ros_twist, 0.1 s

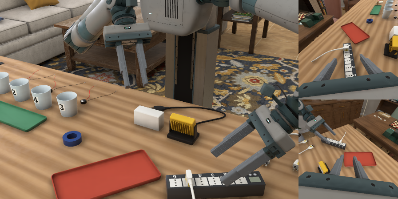R 649 270 221, 44 55 -71, 78 -63 0, 38. L 671 547 85, 47 -56 -68, -77 -64 0, 94. Camera 1270 784 605, -70 -53 -48, -60 80 -1

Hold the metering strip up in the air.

right_twist: {linear: {x: 0.000, y: 0.000, z: 0.000}, angular: {x: 0.00, y: 0.00, z: 0.00}}
right_gripper: {position: 0.038}
left_twist: {linear: {x: 0.017, y: -0.018, z: -0.031}, angular: {x: 0.00, y: 0.00, z: 0.00}}
left_gripper: {position: 0.094}
